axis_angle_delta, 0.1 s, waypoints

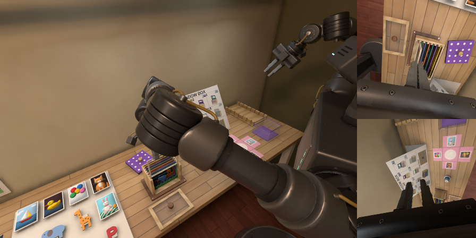R 341 -360 412, 57 8 -82, -79 33 -52, 18. L 589 227 217, 0 0 -100, 93 -38 0, 1. Base. Camera 202 577 721, 50 -67 -55, -82 -57 -5

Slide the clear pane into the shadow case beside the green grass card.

right position: 0.0 0.0 0.0
left position: -0.1 -0.2 -2.2; rotation: -0.95 -0.32 -0.06 0.2; gripper: 0.0
